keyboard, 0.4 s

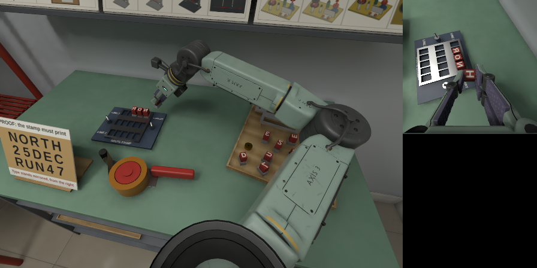R -157 426 536, -57 77 29, 46 0 89, 21. Base. Head 12 49. Camera 1335, 0 76 65, 100 0 0

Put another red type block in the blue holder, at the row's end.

> a102 f2 w13 q12 x6
